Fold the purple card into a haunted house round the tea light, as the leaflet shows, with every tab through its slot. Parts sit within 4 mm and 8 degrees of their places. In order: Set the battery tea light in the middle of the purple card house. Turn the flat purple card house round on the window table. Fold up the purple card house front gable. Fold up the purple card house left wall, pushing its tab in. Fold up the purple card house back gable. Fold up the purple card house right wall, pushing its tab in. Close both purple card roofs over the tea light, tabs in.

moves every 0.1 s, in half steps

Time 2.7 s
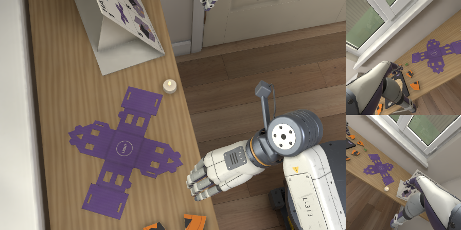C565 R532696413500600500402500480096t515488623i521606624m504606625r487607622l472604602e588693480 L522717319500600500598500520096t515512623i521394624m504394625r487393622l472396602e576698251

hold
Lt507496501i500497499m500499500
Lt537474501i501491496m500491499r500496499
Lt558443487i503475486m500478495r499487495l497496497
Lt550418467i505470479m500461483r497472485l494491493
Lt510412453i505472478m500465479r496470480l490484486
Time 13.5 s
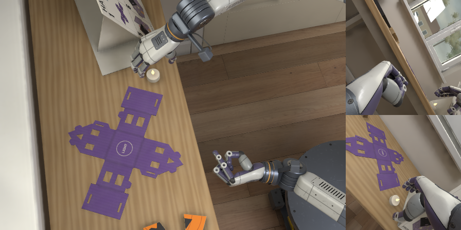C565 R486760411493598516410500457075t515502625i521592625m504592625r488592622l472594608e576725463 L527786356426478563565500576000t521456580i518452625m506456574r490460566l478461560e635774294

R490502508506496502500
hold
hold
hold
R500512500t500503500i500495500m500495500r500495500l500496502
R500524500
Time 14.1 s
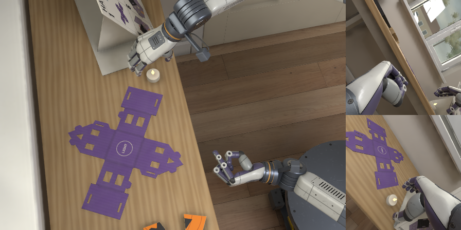C565 R485761412491598518411500455074t515502625i521591625m504591625r488591622l472593608e575725463 L527786356426478563565500576000t521456580i518452625m506456574r490460566l478461560e635774294

R500540500t500503500i500495500m500495500r500495500
R500550500t500503500i500495500m500495500r500495500l500494500
R500550500t500503500i500495500m500495500r500495500
R502538500t500503500i500495500m500495500r500495500l500495500
R500522500t500503500i500495500m500495500r500495500l500495500
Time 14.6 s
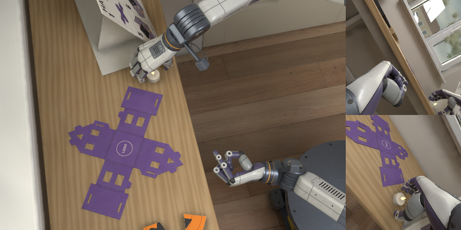C565 R485772412492598518411501455061t515507625i521582625m504583625r488583622l472584609e577728462 L527786356426478563565500576000t521456580i518452625m506456574r490460566l478461560e635774294

R500512500t500503500i500495500m500495500r500495500l500494500
Rt500504500i500495500m500495500r500495500l500495500
Rt500504500i500495500m500495500r500495500l500495500
Rt500504500i500495500m500495500r500495500l500494500
Rt500504500i500495500m500495500r500495500l500494500
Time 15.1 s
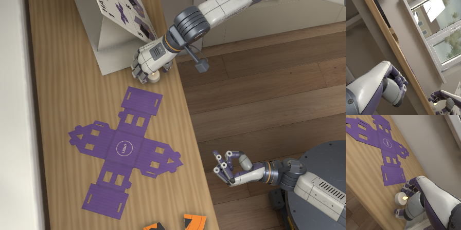C565 R485773412491598518411501455048t515512625i521575625m504575625r488575622l472575609e577729462 L527786356426478563565500576000t521456580i518452625m506456574r490460566l478461560e635774294

Rt500505500i500495500m500495500r500495500l500495500
Rt500505500i500495500m500495500r500495500l500495500
Rt500505500i500495500m500495500r500495500l500495500
Rt500506500i500495500m500495500r500495500l501495500
Rt500506500i500495500m500495500r500495500l501495500
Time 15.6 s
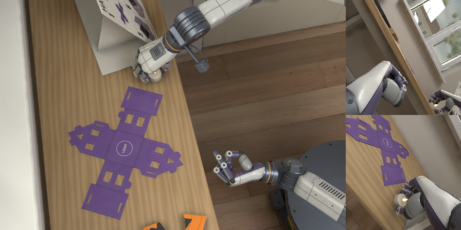C565 R485773412491598518411501455034t515519625i521567625m504567625r488567622l472567609e577729462 L527786356426478563565500576000t521456580i518452625m506456574r490460566l478461560e635774294

Rt500501500i501500500m500495500r500495500l500495500
Rt500505499i500498499m500499499r500495500l500497500
Rt500510498i500496499m500499499
Rt501515497i499494498m500498498
Ri499493498
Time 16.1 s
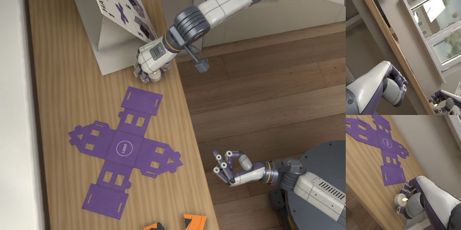C565 R485773412491598518411501455031t515521624i521567625m504566625r488561622l473563609e577729462 L527786356426478563565500576000t521456580i518452625m506456574r490460566l478461560e635774294

Ri499492498m500495498r500499500
R500496500
R500490498m500495499
R496474490500506500500
R491458476500514500500
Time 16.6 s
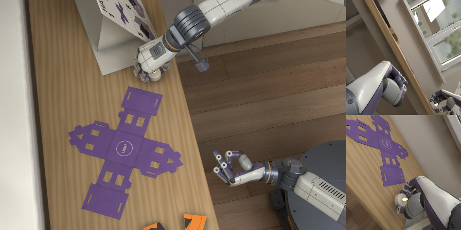C565 R485771411492598519410501456031t515521624i521567625m504566625r488560622l473562609e577729462 L527786356426478563565500576000t521456580i518452625m506456574r490460566l478461560e635774294

R482448453500522500500
R473450431502532500500
R468462411502538500500
R462478396502542500500
R461492390500542500500
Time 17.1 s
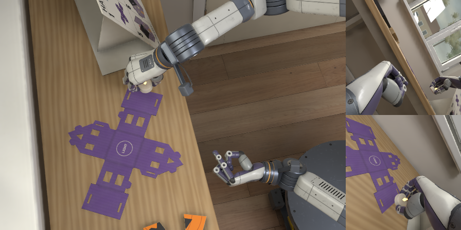C565 R478761394497598520402501482031t515521624i520567625m504566626r488560622l473562609e563731444 L527786356426478563565500576000t521456580i518452625m506456574r490460566l478461560e635774294

R461498386500542500500
R461504388502542500500
R461514388502542500500
R464524398502540502500
R470530413502536502500
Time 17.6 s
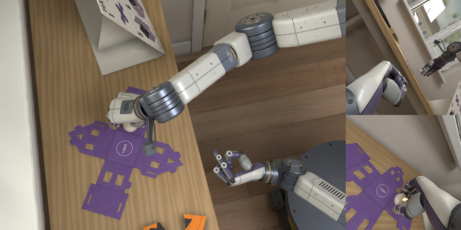C565 R469763366505598520402501519031t515521624i521567625m504566626r488560622l473562609e551729409 L527786356426478563565500576000t521456580i518452625m506456574r490460566l478461560e635774294

R479528439502526500500
R488520463500516500500
R493512484
R498506496500502502500
hold
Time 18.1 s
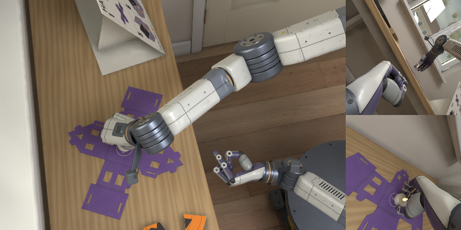C565 R466767357507598520405501532031t515521624i520567625m504566626r488560622l473562609e549725394 L527786356426478563565500576000t521456580i518452625m506456574r490460566l478461560e635774294

hold
hold
R498506500
R496512498
R496522498
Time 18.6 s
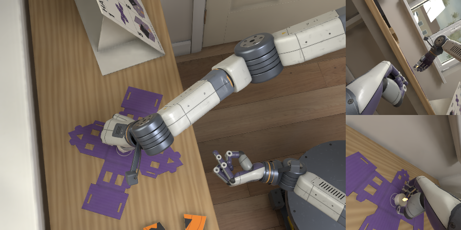C565 R465769357507598520405500532031t515521624i520567625m504566626r488560622l473562609e550725393 L527786356426478563565500576000t521456580i518452625m506456574r490460566l478461560e635774294

R496524496
R498522498
R498514498
R500508500
Rt500512498m501495498
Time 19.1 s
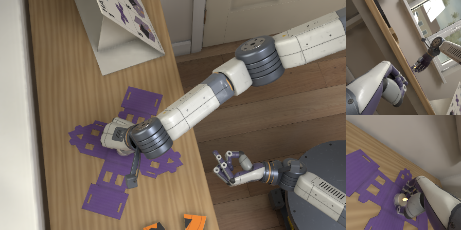C565 R465772357507598520405500532031t515521624i520567625m504566626r488560622l473562609e550726392 L527786356426478563565500576000t521456580i518452625m506456574r490460566l478461560e635774294

hold
hold
Rt500510498i500496499l500499500
Rt498496502i500509501m500505500r499505501l500501500
Rt500472500i501540495m499531499r499524502l498511501
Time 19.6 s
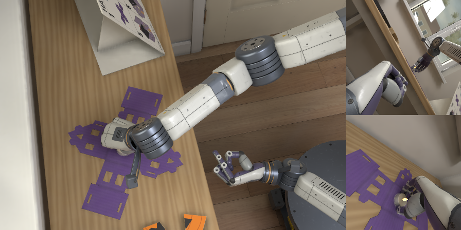C565 R465772357507598520405500532037t514519626i521572626m504569625r487563622l472563609e550726392 L527786356426478563565500576000t521456580i518452625m506456574r490460566l478461560e635774294

Rt500452489i501557485m500552490r499545497l493535496
Rt501451481i500546485m500554484r500557486l495550484
Rt501472484r501547481l499547476
Rt500486489i500510492l502528479
Rt501494494i500506495m500505496l503511489
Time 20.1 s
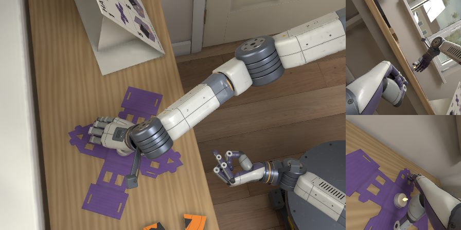C565 R465773357507598520405500532096t515465608i521627609m504628610r487629606l469622587e550726392 L527786356426478563565500576000t521456580i518452625m506456574r490460566l478461560e635774294

Rl501504495
Rt500499499
R498500502496500502500
R492502506492500504500
R485506511484500505500
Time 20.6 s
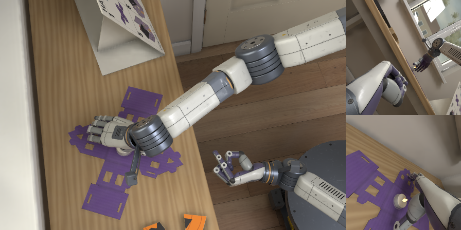C565 R464773357505599516405500532096t515464606i521630607m504630608r487631605l469625583e550727393 L527786356426478563565500576000t521456580i518452625m506456574r490460566l478461560e635774294

R477510513476500509500e500510538
R477514515476500509500e502512538
R483520513482500507500
R492524506488500505500
R496526502
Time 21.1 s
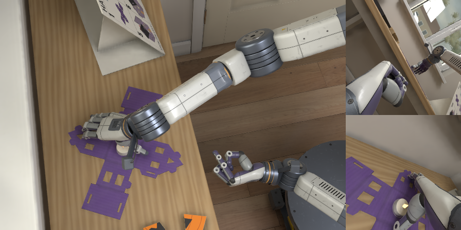C565 R459777359499600500405499532096t515464606i521630607m504630608r487631605l469625583e551730400 L527786356426478563565500576000t521456580i518452625m506456574r490460566l478461560e635774294

R498522502
R500516502
hold
R500514502
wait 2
R502514502
R504514502500498496500t501501501m500499502
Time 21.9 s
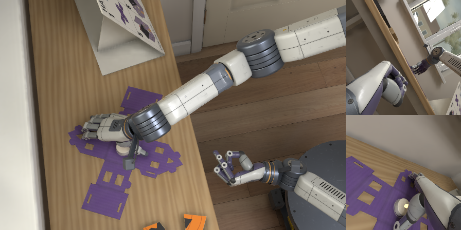C565 R459778359498600500405498531096t515463606i521630607m504631607r487631605l469625583e552731400 L528786356426478563565500576000t521456580i518452625m506456574r490460566l478461560e635774294

R508514502500492496500
R514514503500486498500
R522514503500478498500
R528514501500472498500m501496503
R532514503500468498500t498501501m502496503
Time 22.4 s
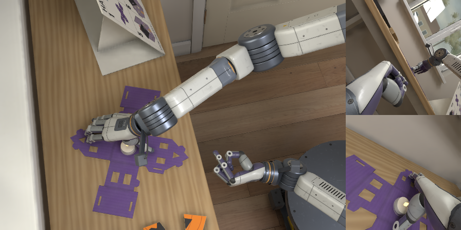C565 R463778359498600500401498516096t517463606i521630607m503633607r487631605l469625583e553734406 L528786356426478563565500576000t521456580i518452625m506456574r490460566l478461560e635774294

R532514503500466498500m502495503
R534514503500466498500
R534514501500466498500t497501501m501494503
R534514501500464498500
R534514503500464498500
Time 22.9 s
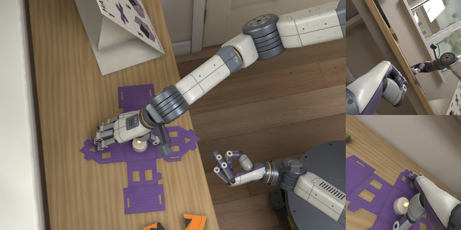C565 R471778359498600499401498487096t516463606i521630607m503632608r487631605l469625583e557738417 L528786356426478563565500576000t521456580i518452625m506456574r490460566l478461560e635774294

R536514504500466498500m502494503
R536514504500466498500t497501501m502494503
R536514502500466498500
R536514504502466498500
R538514504500464498500m501494503
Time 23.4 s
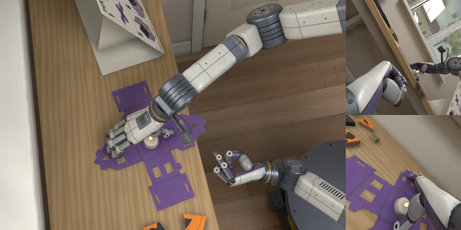C565 R479778360498600500408498461096t515464606i521630607m504631608r487631605l469625583e561739427 L528786356426478563565500576000t521456580i518452625m506456574r490460566l478461560e635774294

R538514504500464498500e512496539
R538514504500466498500
R538514504502466498500
R538514506500466498500
R538514506500466498500
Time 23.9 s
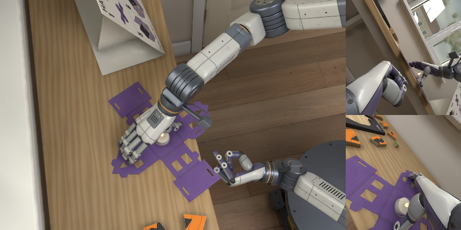C565 R487778360498600499423498437096t514464606i521630607m504629608r487631605l469625583e563738435 L528786356426478563565500576000t521456580i518452625m506456574r490460566l478461560e635774294

R540514506500466498500t500501500m502496503
R540514506500466498500
R540514506500466498500
R536512506502468496500t501501501
R532512503502472496500
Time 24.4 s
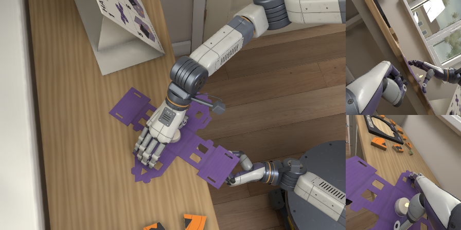C565 R496778361499600498442498418096t514464606i521630607m504630609r487631605l469625583e565737441 L528786356426478563565500576000t521456580i518452625m506456574r490460566l478461560e635774294

R524514503502478498500m502497502
R516514503t501500501
R510514502502494496500
hold
Rt502501501
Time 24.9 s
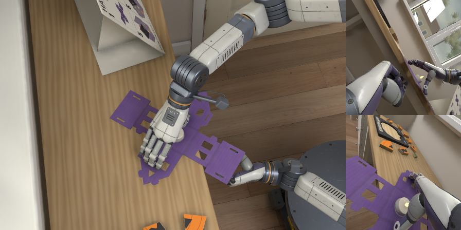C565 R498778361499600498448498414096t515464606i521630607m504630608r487631605l469625583e566737442 L528786356426478563565500576000t521456580i518452625m506456574r490460566l478461560e635774294

R504514502
Rm501497502
hold
R504508502t502500500
R504498502
R504476502m501498502
R502450500
R500436500t499500500m500501499
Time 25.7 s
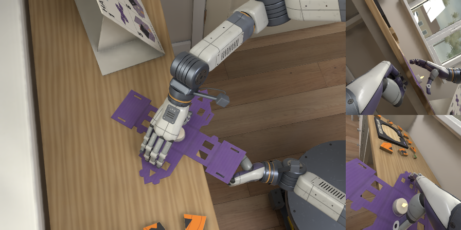C565 R498774362500600499449499414096t516464606i521630607m505628610r487631605l469625583e565735443 L527786356426478563565500576000t521456580i518452625m506456574r490460566l478461560e635774294

R500440500m499502498
R500456500 L500500500
R498476500
hold
R500498500
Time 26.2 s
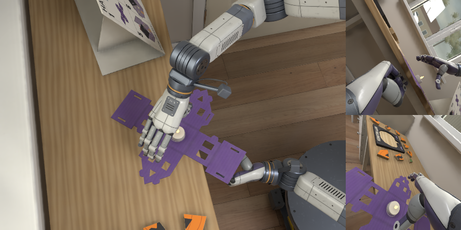C565 R498764362500600499449499414096t515464606i521630607m504630608r487631605l469625583e563732443 L527786356426478563565500576000t521456580i518452625m506456574r490460566l478461560e635774294

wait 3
Ri500499501
Rt500504505i501495506m500497503r500491504l500499502
Rt501511510i502488511m501493507r499458510l502479517
Rt500517513i502480514m502484513r501420489l506442519
Rt498518511i502484510m502481513r502425465l509420490
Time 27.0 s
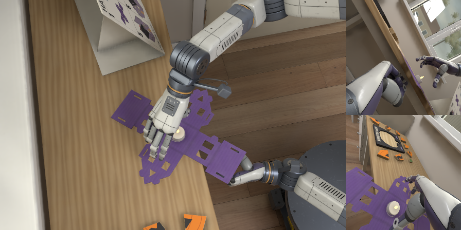C565 R498764362500600499449499414096t515477618i523615620m505619618r488566607l473583605e563732443 L527786356426478563565500576000t521456580i518452625m506456574r490460566l478461560e635774294

Rt500514507r503456456l507439460
Ri500493503m500491504r501487474l504473462
Rt501503501m500496502r501498491
Rr500500498l500500494
Rr500500498l500500495
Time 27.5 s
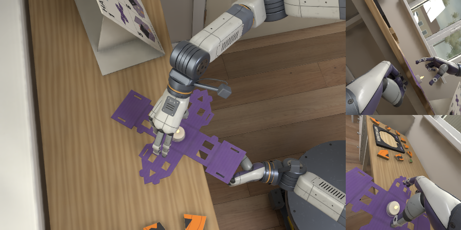C565 R498764362500600499449499414096t515488623i523605624m506607625r490541570l478539562e563732443 L527786356426478563565500576000t521456580i518452625m506456574r490460566l478461560e635774294

Rr500500498l500501497
Rr500500498l501500499
Rr500500498
Rt500502501i500499501m500499500r500500497
R502500504496500504500t500518502i500484501m500488500
R507498512490500508500t500517501
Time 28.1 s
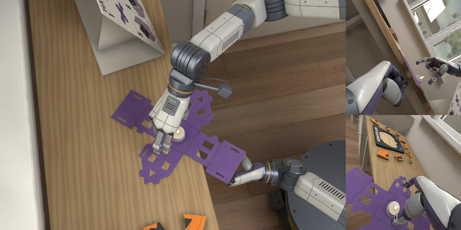C565 R498764362499600498449497414085t515497625i523595626m506599625r490540566l479539560e563732443 L527786356426478563565500576000t521456580i518452625m506456574r490460566l478461560e635774294

R519498529481502513500t500513500m500488500
R530496545471504521500t500509500i500489500m500488500
R540494558461504526500t500514500i500487500m500488500
R545492564455502530500t500514500i500488500m500488500
R545494562455502530500t500511500i500488500m500488500
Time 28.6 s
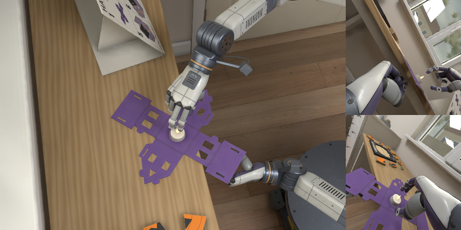C565 R506762373478593469451462421047t515517625i523577625m506581626r490540566l479539560e582734463 L527786356426478563565500576000t521456580i518452625m506456574r490460566l478461560e635774294

R542494558459504528500t500509500i500495500m500488500
R536496554461504526500t500503500i500495500m500489500
R532498551463504524500t500503500i500496500m500495500
R532500551463504524500i500498500m500499500e613580481
R534504554461504526500t500503500i500498500m500499500e627616441
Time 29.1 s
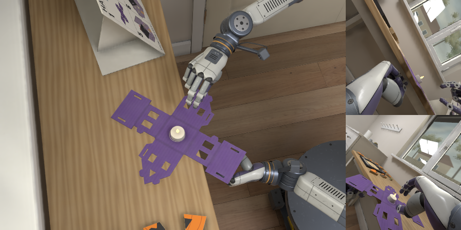C565 R515760385459571443462429440031t515523625i523569625m506570626r490540566l479539560e608739472 L527786356426478563565500576000t521456580i518452625m506456574r490460566l478461560e635774293

R537510562457504530500t500504499i500498499m500497499l500500499e630630402
R541520568453506532500t500501500i500499500m500499500e615620379
R541526568451506532500l500500499
R539534562451504532500l500500501
R536536556452504534500l500500501e521560383
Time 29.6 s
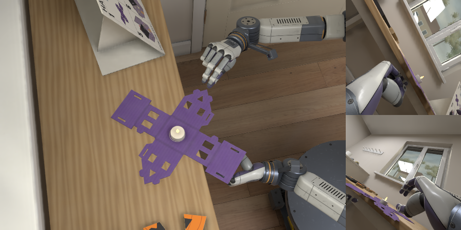C565 R524764401442530424483405475029t515525625i523568625m506569625r490540566l479539559e633765446 L527786356426478563565500576000t521456580i518452625m506456574r490460566l478461560e635774294

R530542545457504532500e495550388
R523552531463504526500e476538407
R513556517473502519500e467522439
R506554504484500509500
R502542498492498504500
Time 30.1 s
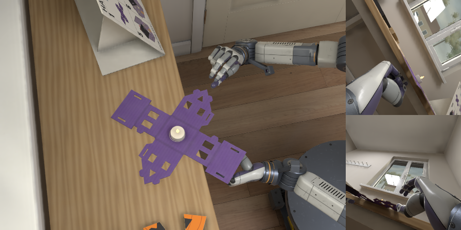C565 R528775407437501422499400499029t515525625i523568625m506569625r490540566l478539560e629773426 L527786356426478563565500576000t521456580i518452625m506456574r490460566l478461560e635774294

R500526496
R500512498
hold
hold
hold
R496498492t500506500i500495500m500495500
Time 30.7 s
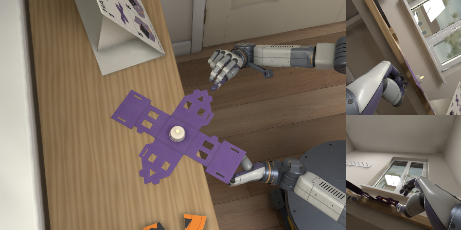C565 R528777406438500422499400500029t515525625i523568625m506569626r490540566l478539560e627773426 L527786356426478563565500576000t521456580i518452625m506456574r490460566l478461560e635774294

R491498484
R481498469t500506500i500495500m500494500
R474498459t500505500i500495500m500494500
R474498459t500505500i500495500m500495500
R477500465t500505500i500494500m500494500
